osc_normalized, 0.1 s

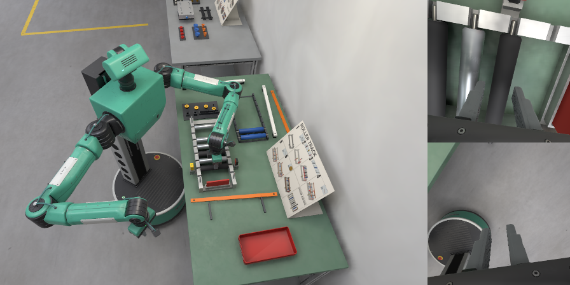R 489 -480 191, 0 0 -100, -2 -100 0, 22. L 542 28 72, 1 0 -100, 62 -79 0, 39. Base. Camera 908 -717 1350, -28 54 -80, 87 49 3

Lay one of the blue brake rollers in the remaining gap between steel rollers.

[0.000, 0.000, 0.000, 0.000, 0.000, 0.000, 0.59, 0.005, 0.124, 0.022, 0.000, 0.000, 0.000, 0.29, 0.000, 0.000, 0.000]
